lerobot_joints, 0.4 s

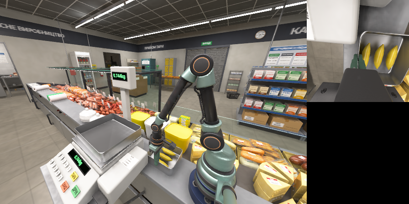R joints -9 11 145 25 9, 255 42 923, 0 0 -100, 0 -100 0, 2. Camera 34 384 1422, 54 -76 -35, -81 -58 0
{"j1.pos": -9.3, "j2.pos": 10.5, "j3.pos": 144.6, "j4.pos": 25.1, "j5.pos": 9.3, "grip.pos": 3}

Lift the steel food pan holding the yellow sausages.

{"j1.pos": -8.2, "j2.pos": 5.1, "j3.pos": 144.9, "j4.pos": 30.3, "j5.pos": 8.2, "grip.pos": 0}
